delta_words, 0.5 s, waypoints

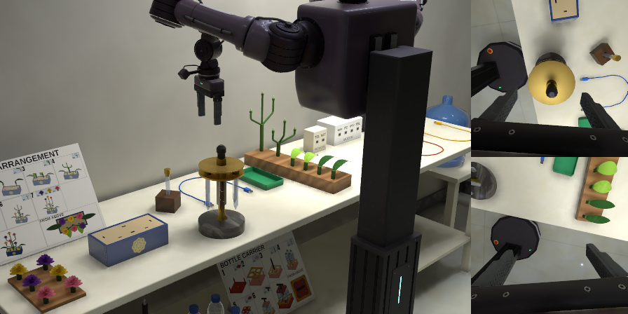R 275 533 2122, 0 100 0, 50 0 87, 110. L -78 570 1906, 1 100 0, -49 0 87, 96. Base. Camera 967, 0 35 94, 100 0 0

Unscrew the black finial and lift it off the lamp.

R right 1 away 1 L right 36 down 57 away 30 cw 27 close 46
